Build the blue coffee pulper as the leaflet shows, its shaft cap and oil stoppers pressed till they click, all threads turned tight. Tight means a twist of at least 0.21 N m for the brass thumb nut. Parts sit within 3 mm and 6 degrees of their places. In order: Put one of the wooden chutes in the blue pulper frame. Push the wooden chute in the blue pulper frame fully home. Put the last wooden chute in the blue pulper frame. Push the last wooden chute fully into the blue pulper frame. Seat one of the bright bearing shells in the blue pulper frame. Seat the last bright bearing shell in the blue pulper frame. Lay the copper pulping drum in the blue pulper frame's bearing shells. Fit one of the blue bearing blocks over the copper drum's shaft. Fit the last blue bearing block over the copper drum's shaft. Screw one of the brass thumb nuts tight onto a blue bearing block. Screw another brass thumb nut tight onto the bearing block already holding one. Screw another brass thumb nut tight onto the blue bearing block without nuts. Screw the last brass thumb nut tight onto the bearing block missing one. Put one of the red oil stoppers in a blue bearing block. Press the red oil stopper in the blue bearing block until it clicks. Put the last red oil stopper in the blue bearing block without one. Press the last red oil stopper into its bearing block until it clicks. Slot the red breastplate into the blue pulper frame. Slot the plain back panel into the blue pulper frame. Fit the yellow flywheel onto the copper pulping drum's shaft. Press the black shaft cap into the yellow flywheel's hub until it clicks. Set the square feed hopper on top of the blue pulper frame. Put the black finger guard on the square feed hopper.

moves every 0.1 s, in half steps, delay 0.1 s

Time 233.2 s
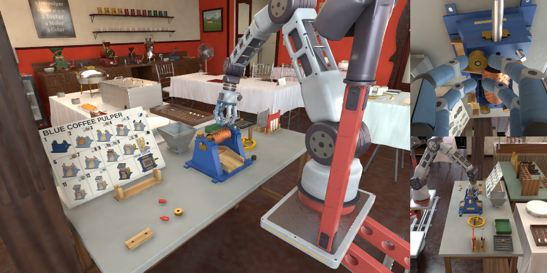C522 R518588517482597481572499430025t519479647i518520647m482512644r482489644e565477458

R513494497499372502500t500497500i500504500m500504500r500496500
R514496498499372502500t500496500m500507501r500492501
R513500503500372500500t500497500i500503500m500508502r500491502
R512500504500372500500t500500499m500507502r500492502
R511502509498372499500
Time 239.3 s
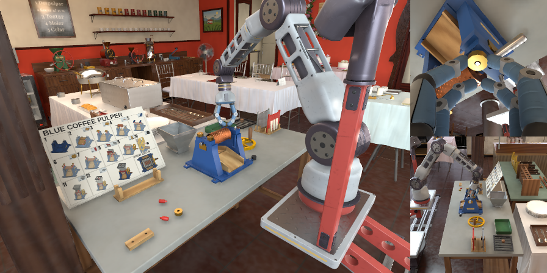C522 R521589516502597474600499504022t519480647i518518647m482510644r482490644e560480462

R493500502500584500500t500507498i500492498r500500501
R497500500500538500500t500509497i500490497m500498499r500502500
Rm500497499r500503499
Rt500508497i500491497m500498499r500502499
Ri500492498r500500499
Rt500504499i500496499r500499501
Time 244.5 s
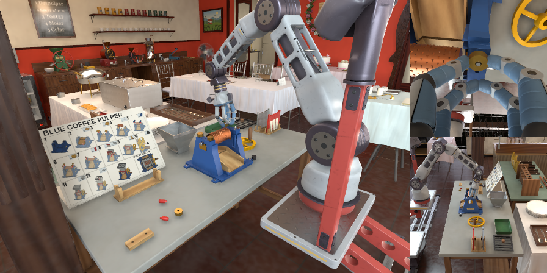C522 R524589518521596483562500578019t518483646i518518646m482505641r482495641e556481461

R497498497502542501500
R497496497500542500500
R497498497500542500500
R497498497500540500500
R498498499500526500500
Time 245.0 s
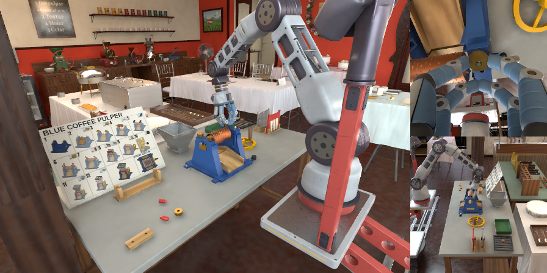C522 R523589517515596478581500558019t518483646i518518646m482505641r482495641e557482462

R497498500
hold
hold
R500496500502496501500t501516494i499478491m500487493r500514493
R502494501504490501500t500499500i500499500m500499500r500501500
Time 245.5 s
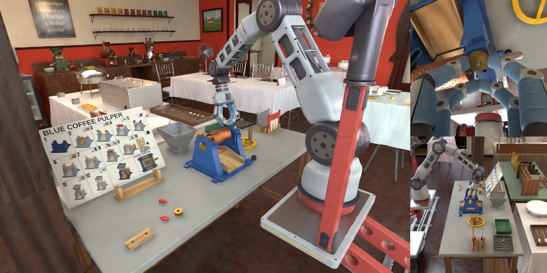C522 R522589517512596476589500546019t518483646i518518646m482505641r482495641e558482462

Ri500501500m500501500r500499500
hold
R500498500500500500500t500500499i500500499m500500499r500500499
Rr500500499
Rt500496500i500504500m500504501r500495501
Rt500493500i500506500m500512503r500488503
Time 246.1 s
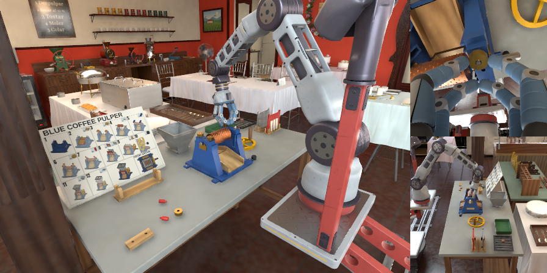C522 R523589517513597479586499550024t518480646i518520646m482507642r482493641e558481461

Rm500515504r500486504
Rt501498501i500503501m500513504r500488504
Ri500500501m500508502r500492502
Rm500505501
Rt500501500i500499500r500497501
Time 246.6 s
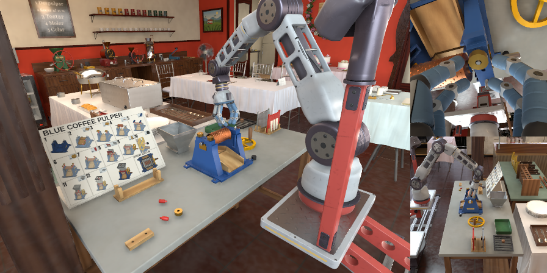C522 R523589517513597479587499550036t518474647i518526647m482522646r482478646e558481461

hold
hold
hold
R501502498
hold
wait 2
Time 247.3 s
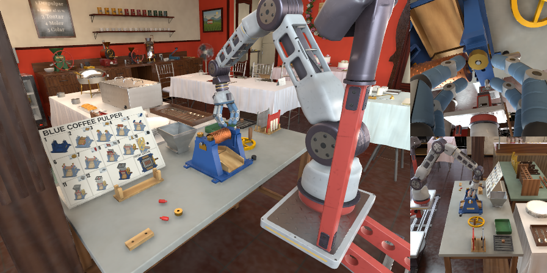C522 R523589517513597479587499550034t518475647i518525647m482525646r482475647e558481461

R497478497t500499500i500501500m500501501r500499500
R492458488500496500500
R477456456502484501500m500501500
R460470422503470500500
R446478398506460499500
R441484391506458499500
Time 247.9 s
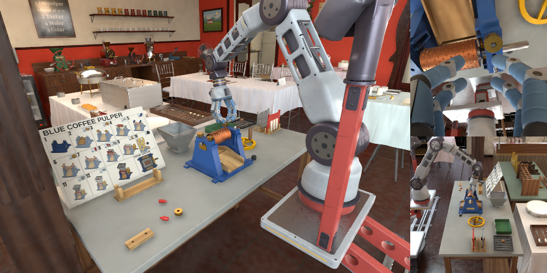C522 R519582509515597481581499559035t518474647i518526647m482526647r482474647e558476453

R441486385504456498500
R441490385503456497500
R441492385503456497500
R440496387501458496500
R441496385502458494500
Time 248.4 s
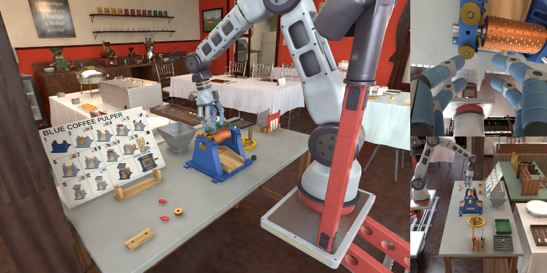C522 R504579481522597492553495584036t518474647i518526647m482526646r482474647e556471436

R441500385501458493500
R441506385499456492500
R440518387498456490500
R443534390498454490500
R446550398498456490500
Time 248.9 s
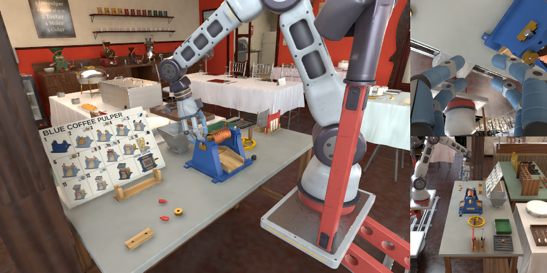C522 R490579452530595503518491598036t518474647i518526647m482526646r482474647e548471424

R452570407496456489500
R454582414497458487500
R458590418496458486500
R459592421496460486500
R464590427494462488500
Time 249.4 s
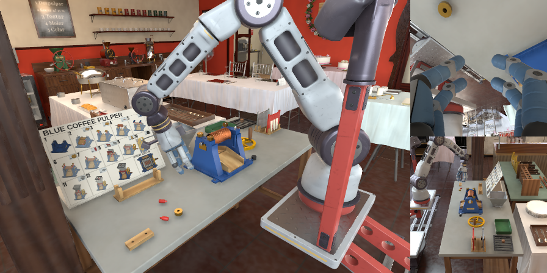C522 R478597429537592515479493597036t518474647i518526647m482526646r482474647e529481414

R466580434494466488500
R473560450496474489500
R480544464498482493500
R491522482498490499500
R496508492
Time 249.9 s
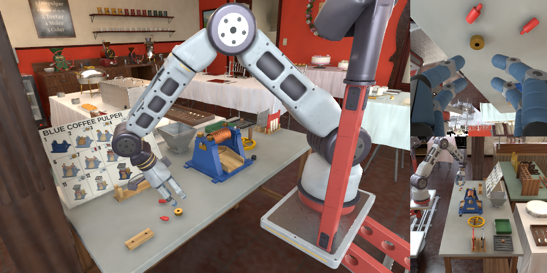C522 R471614414541588522454500589036t518474647i518526647m482526646r482474647e513494404

hold
hold
hold
R505510504500490500500
R508520506498480499500
R511530509498474499500
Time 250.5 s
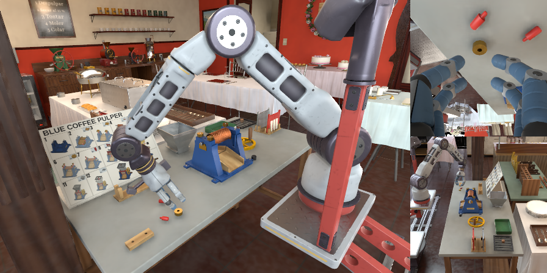C522 R470616413540589523450500587036t518474647i518526647m482526646r482474647e513495404

R514534511500474500500
R514538511500480500500
R517538511
R514538511500496500500
R514532511
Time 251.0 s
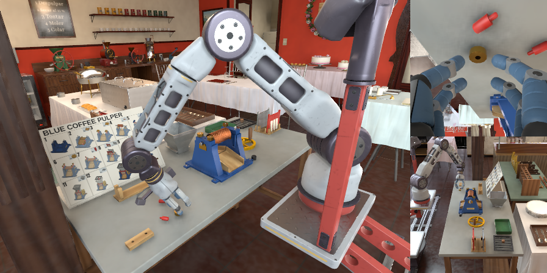C522 R473624416536588529436501577036t518474647i518526647m482526646r482474647e511497403

R508520506
hold
hold
hold
Rt500504500i500497500m500497500r500504500
R502502501501502498500t500505500i500494500m500493500r500505500
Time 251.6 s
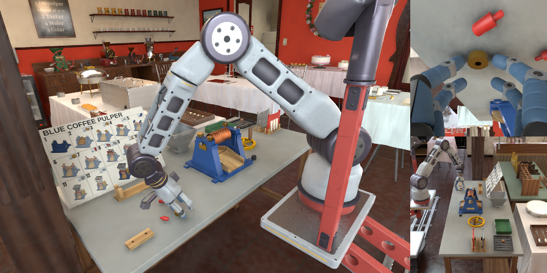C522 R475628418535589530435500576035t518474647i518526646m482526646r482474647e510498403

Rt500505500i500490500m500494500r500505500
Rt500505500i500496500r500506500
Rt500506500i500496500m500495500r500505500
Rt500502499i500498499m500497499r500503499
Rt500506497i500491497m500492497r500508497
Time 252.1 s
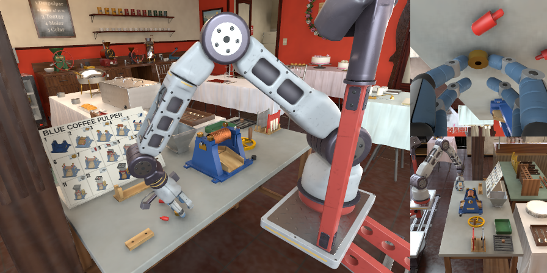C522 R475628418536588530436500577024t518480647i518520647m482518646r482482647e510498403

Rt500509496i500484495m500487495r500513495
Rt500511496i500483494m500487495r500513495
R500502500t500511496i500483494m500490496r500510496
Rt500510497i500485495m500497499r500503499
R500488500t500507498i500490497m500502501r500498501
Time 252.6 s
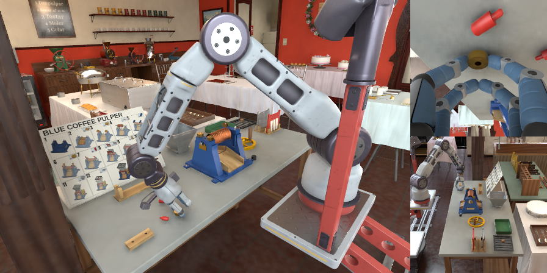C522 R475629418536588530436500577021t518481646i518518646m482506642r482493642e510498403

R502466501t500508498i500488497m500500501r500500501
R509438515496490502500t500508498i500490497m500502501r500499501
R523416539489472504500t500505498i500493498m500504501r500496501
R538404564485456506500m500504501
R547402579482446506500m500503501
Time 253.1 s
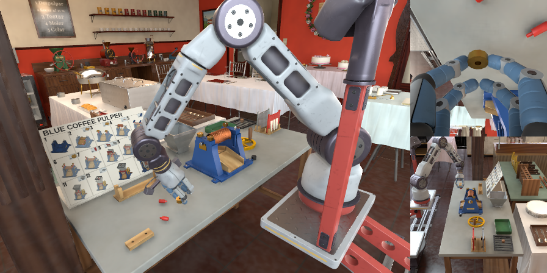C522 R478616423531590530427502568022t518481647i518518646m482509643r482491644e518490405

R552406585485442506500
R555410591487440507500t500506498i500492497r500501500
R557420595489438507500i500493498r500500501
R562430601492436507500t500507498i500491497m500498500r500502500
R564444605495434506500t500506499i500492498m500499500r500501500
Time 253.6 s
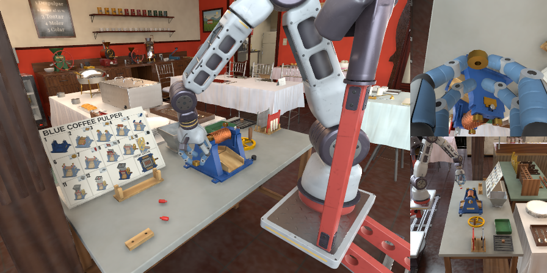C522 R491594445509595529403503523022t518480646i518518646m482511644r482489644e549470415

R567456611497434507500t500507498i500490497m500498499r500502499
R565468611501438508500t500508497i500488496m500497499r500503498
R564476605505442507500t500510497i500486495m500495498r500504498
R557480598506448505500t500511496i500485494m500495498r500505498
R552482588506452505500t500512496i500483494m500494498r500505498
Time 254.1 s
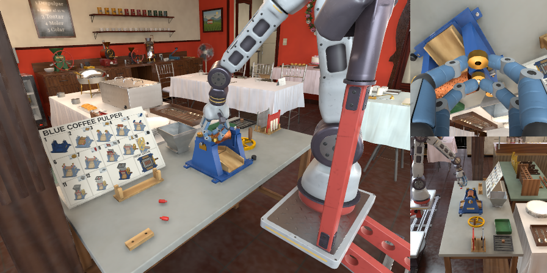C522 R506585472488595527405496470021t518481647i518518646m482507643r482492643e573463418

R546482580508456506500m500496498
R545482575509460505500
R545484575512462504500t500508497i500488496m500501500r500499500
R545484575512462504500t500505499i500493498m500506502r500495502
R543486574512460504500m500505502
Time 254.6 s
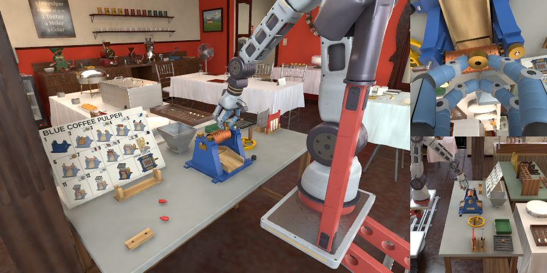C522 R517580492473593527422495438021t518481647i518518646m482507642r482493643e581462420

R543488574512460504500
R545490575513460506500
R542498569513464506500
R526518547510476503500
R512534520
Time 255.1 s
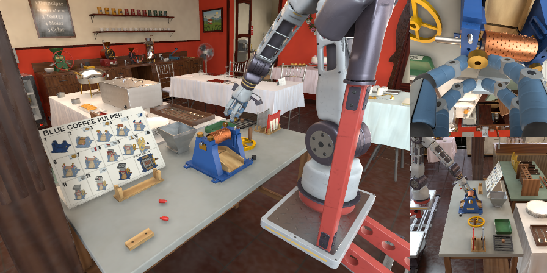C522 R527578511460588525445499416022t518480647i518518647m482511644r482489644e582463427

R503526503
hold
hold
R500500500
Rt501506498
R500502500498500496500
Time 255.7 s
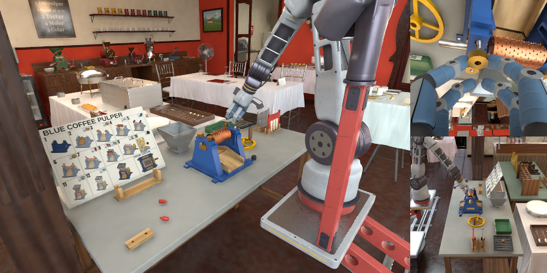C522 R528582512460588525447500415022t518480647i518518647m482511644r482489644e581464431

R500502497498500490500
R498502499
R498502499
R500506500498500499500
R500508500
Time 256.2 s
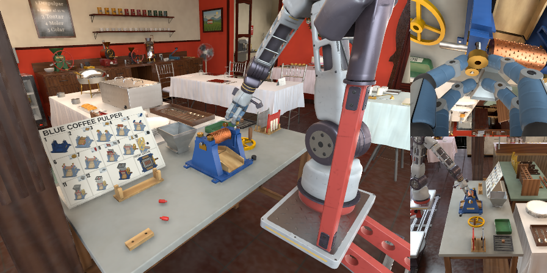C522 R528583511463590524447501415022t519480647i518518647m482511644r482489644e580464432

R500510500
R500512500
R500512500
R500512500
R500500500t499506497i500490496m500499499r500502499
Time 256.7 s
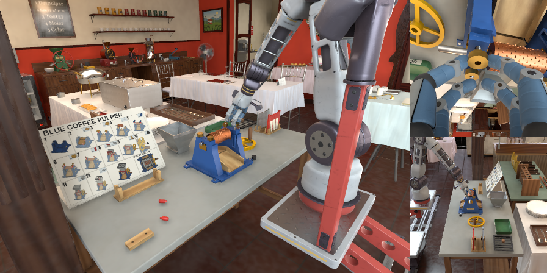C522 R528585511464590524447501415021t519481647i518518646m482511644r482489644e579465433

Rt499507497m500498499
hold
Ri500490497
hold
hold
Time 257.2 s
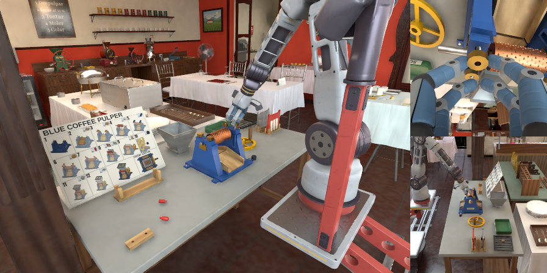C522 R528585511464590523447501415021t518481646i518518646m482510643r482490643e579465434

R501490498t500505499i500493498m500502501r500498501
R501482498
R500482500
hold
hold
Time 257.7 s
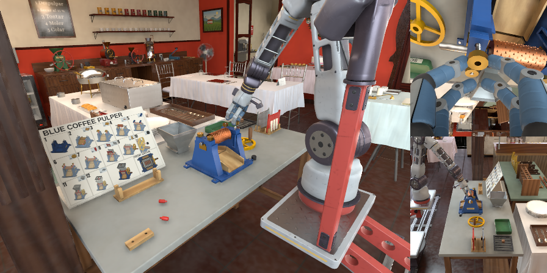C522 R528583511464590524447501415022t518480647i518518646m482511644r482489644e580464432

hold
R498502499498502496500
R496502502496504489500
R495504503496506486500
R497502503498504490500
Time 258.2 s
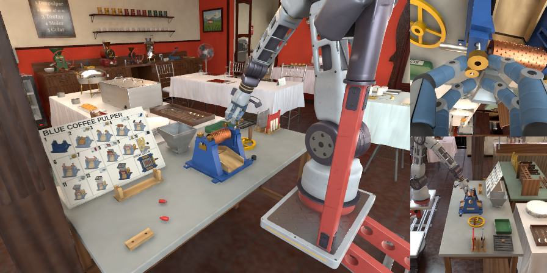C522 R528583511468592523446502416022t518480647i518518646m482511644r482489644e580464432

R500504500
R500506500
R500512500
R500512500
R500512500
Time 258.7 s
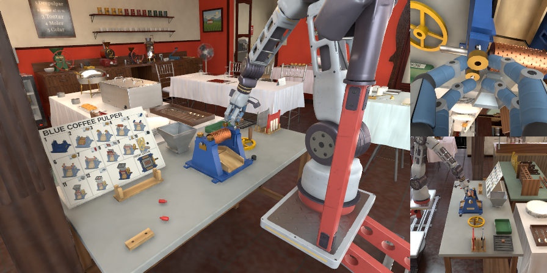C522 R528585512471593522445503417022t518480647i518518646m482511644r482489644e578465434

R500512500
R500512500
R500512500
R500510500
R501508498
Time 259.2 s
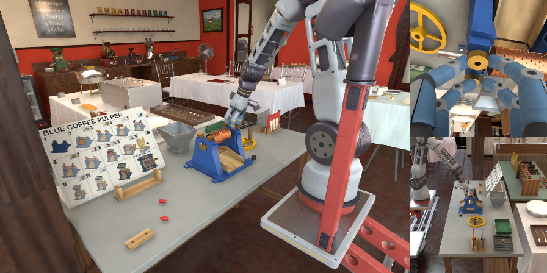C522 R527588512471593522445503417022t518480647i518518646m482511644r482489644e577465436

R501504498
hold
Rt501507498i499490497m500499500r500502500
Rt501508497i499489496m500497499r500503499
Rt501509497i499487496m500495498r500505498
R500502500498504499500t500510496i499486495m500495497r500505497
R503500503494524498500i499487495m500497498r500503498
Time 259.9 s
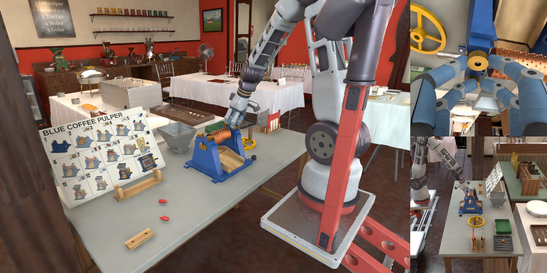C522 R527588512471593522445503417021t518481647i518518646m482509644r482491644e577466436

R505500504489546494500t500508497i499488496m500500501r500499500
R505500504486558492500i499489496m500501501
R505498504486564492500i499489496
R507498503488570496500i499489496
R509498502494578498500
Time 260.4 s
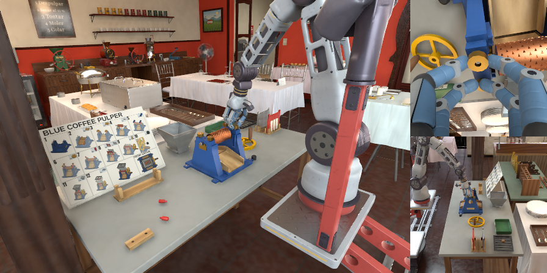C522 R529589513486596523415500447021t518481647i518518646m482508643r482492643e574466437

R510498500498582499500
R508498499501588498500
R510498498500592500500
R510498498500598500500
R511498496500606500500
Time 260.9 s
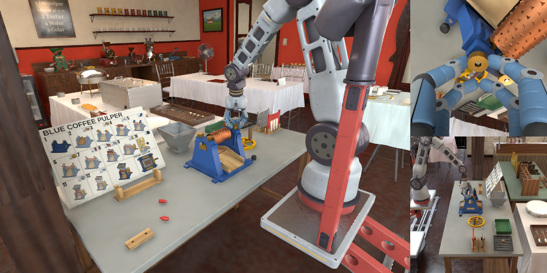C522 R532589513504597525402500517021t518481647i518519646m482508643r482492643e571467438

R511498493500614497500
R509498489500620497500
R507498488500626500500
R503498487500628500500
R501498486500628500500t500506498i499488496
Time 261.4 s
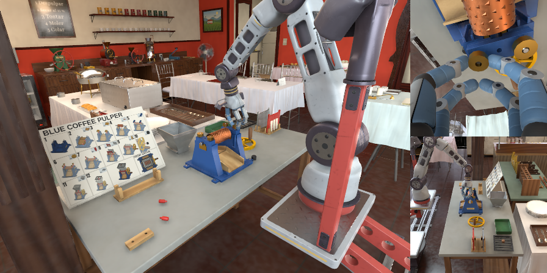C522 R535589511524597509463500593021t518482646i518519646m482508643r482492643e565470444

R498498486500628500500
R496498486500628500500
R492498488500628500500i499488496
R490498490500628500500i499489496m500501500r500499501
R488498493500626500500i499489496
